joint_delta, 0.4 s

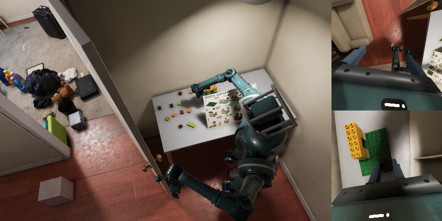R joints 72 62 -100 73 -100 90 -18, 382 -510 70, -41 -26 -88, -53 85 0, 30. L joints -22 133 35 84 129 -99 19, 430 369 491, 0 0 -100, 0 -100 0, 110. Torso joints 428. Base. Camera 271 639 1625, 23 -52 -82, -97 -21 -14

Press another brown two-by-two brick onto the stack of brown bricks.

R503504501508502504501517 L501500500498500498499500 T499 B500500500
